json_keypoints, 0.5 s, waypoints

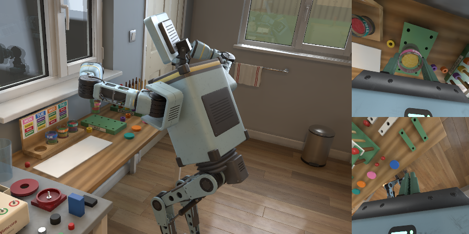R 439 -390 255, 0 0 -100, -17 -99 0, 3. L 597 181 146, 0 -1 -100, 28 -96 1, 56. Base. Camera -788 1291 832, 54 -75 -39, -78 -61 9
{"right": {"points": [438.3, -390.3, 374.9, 440.5, -378.6, 254.9, 436.5, -401.2, 254.8]}, "left": {"points": [596.9, 182.5, 265.6, 607.4, 145.1, 145.9, 585.9, 217.8, 145.3]}, "base": [0.0, 0.0, 0.000]}

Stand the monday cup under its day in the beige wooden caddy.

{"right": {"points": [438.3, -390.1, 375.0, 440.7, -376.8, 255.0, 436.2, -402.9, 255.0]}, "left": {"points": [559.1, 380.0, 285.4, 569.9, 345.2, 165.4, 549.2, 415.2, 165.5]}}
